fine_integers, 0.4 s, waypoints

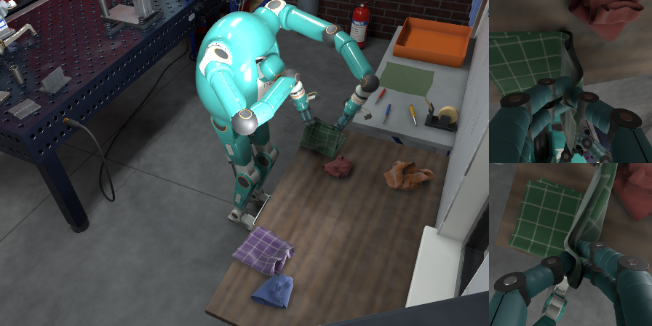R 381 -75 934, 34 21 -92, 45 -89 -4, 0, tips 0 -3 142, 12 8 145, -12 9 145. L 501 -59 934, -34 -23 -91, 4 -97 22, 0, tips 0 5 146, 12 -6 148, -12 -6 147. Base. Camera 970 -1381 2078, -42 58 -70, 83 55 -4
38065,-7473,93352,-28760,-6735,-5790,0,0,-318,14222,1152,772,14543,-1151,888,14543,50143,-5894,93416,28664,24,-5079,0,0,462,14613,1152,-583,14823,-1151,-587,14698,0,0,0

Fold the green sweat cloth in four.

37295,-4214,91247,-29650,-7236,-5848,0,0,1232,13306,1152,-669,13792,-1152,-676,13816,49472,-2538,91343,27906,-80,-4744,0,0,-1953,13209,1151,1624,13719,-1152,1218,13796,0,-4,-2
